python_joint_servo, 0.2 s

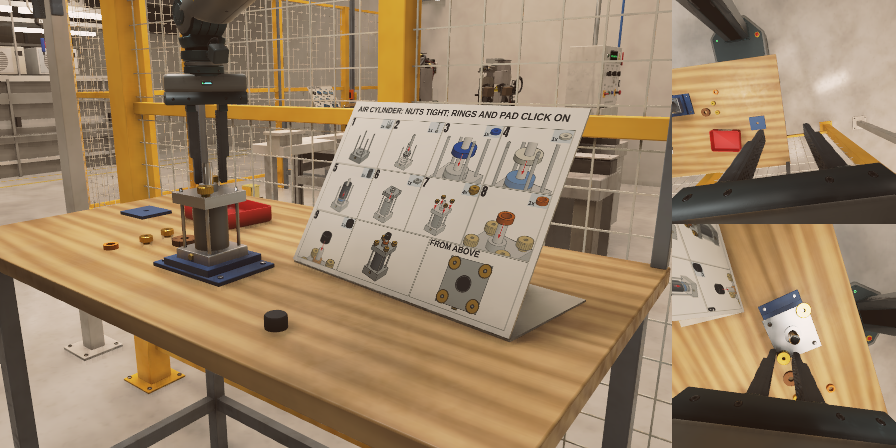R joints 95 42 -110 119 -95 74 -161, 516 -196 987, 0 0 -100, -85 53 0, 30. L joints 118 57 -93 98 -71 107 -136, 560 383 1296, -1 -1 -100, -1 100 -1, 70. Torso joints 810. Base. Camera -100 -953 1140, 76 60 -24, 62 -79 -1
right.servo_j([1.655, 0.738, -1.913, 2.081, -1.659, 1.290, -2.810])
right.gripper.move(0.030)
left.servo_j([2.057, 0.989, -1.630, 1.705, -1.247, 1.873, -2.375])
left.gripper.move(0.070)
torso.move(0.810)
base.move(0.000, 0.000, 0.000)

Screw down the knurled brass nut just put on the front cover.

right.servo_j([1.644, 0.742, -1.901, 2.082, -1.663, 1.298, -2.514])
right.gripper.move(0.000)
left.servo_j([2.055, 0.990, -1.630, 1.708, -1.248, 1.871, -2.375])
torso.move(0.811)
